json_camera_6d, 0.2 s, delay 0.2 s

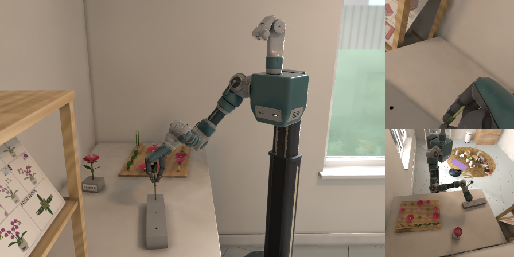R -149 204 1395, -1 100 6, -95 1 -31, 0, tips 15 39 124, 16 56 125, 7 44 66, -10 42 59, -21 41 53. Base. Camera 727, 0 -96 -28
{"arm": {"position": [-0.149, 0.204, 1.395], "rotation": [0.312, 0.061, -0.948, -0.950, 0.010, -0.312], "gripper": 0.000, "thumb": [0.015, 0.039, 0.124], "index": [0.016, 0.056, 0.125], "middle": [0.007, 0.044, 0.066], "ring": [-0.010, 0.042, 0.059], "little": [-0.021, 0.041, 0.053]}, "base": [0.000, 0.000, 0.000]}

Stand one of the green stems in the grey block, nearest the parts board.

{"arm": {"position": [-0.150, 0.214, 1.398], "rotation": [0.312, 0.061, -0.948, -0.950, 0.010, -0.311], "gripper": 0.000, "thumb": [0.016, 0.044, 0.123], "index": [0.017, 0.052, 0.124], "middle": [0.007, 0.044, 0.066], "ring": [-0.010, 0.042, 0.059], "little": [-0.021, 0.041, 0.054]}, "base": [0.000, 0.000, 0.000]}
